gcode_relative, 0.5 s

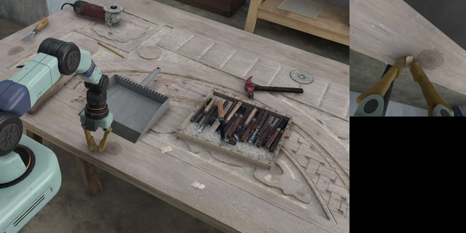R 358 34 665, -20 -6 -98, 28 -96 0, 13. Camera -173 -496 1488, 65 33 -68, 50 -86 7

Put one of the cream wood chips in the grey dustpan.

G91 G1 X0.1 Y-0.7 Z0.4 A0.0 B0.0 C0.0 S0.0
